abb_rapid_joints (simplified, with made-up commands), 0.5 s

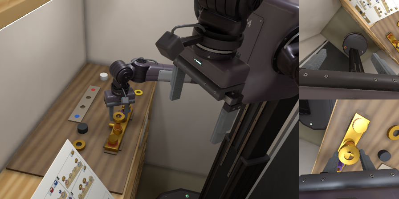R joints -15 -6 9 113 -25 -98 -79, 369 -229 124, 0 0 -100, 100 6 0, 49. L joints 166 47 -132 126 -83 48 164, 354 230 532, 0 0 -100, 19 -98 0, 110. Torso joints 936. Base. Camera 564 512 809, -31 -73 -61, -94 31 11
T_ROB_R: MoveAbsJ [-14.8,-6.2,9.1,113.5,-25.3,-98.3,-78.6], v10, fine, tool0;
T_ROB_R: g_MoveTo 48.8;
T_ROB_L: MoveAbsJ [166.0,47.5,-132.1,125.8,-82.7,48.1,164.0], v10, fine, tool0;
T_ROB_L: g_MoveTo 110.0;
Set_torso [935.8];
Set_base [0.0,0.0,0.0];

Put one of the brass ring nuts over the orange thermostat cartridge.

T_ROB_R: MoveAbsJ [-15.1,-3.8,8.1,109.0,-25.1,-93.5,-76.9], v60, fine, tool0;
T_ROB_R: g_MoveTo 37.5;
